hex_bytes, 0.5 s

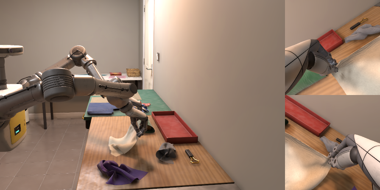R -18 451 1221, -3 99 13, 98 0 18, 0, tips 19 52 133, 27 59 137, 5 47 133, -11 51 131. L -43 455 1435, 0 99 -14, -100 -1 -5, 0, tips 17 -44 135, 25 -53 135, 9 -53 135, -11 -52 132. Base. Camera 571, 0 21 98, 100 -1 0

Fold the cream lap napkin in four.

7EA872873800800800FFF8008008008008008008008008008008008007ED792865800800800FFB800800800800800800800800800800800800800800800
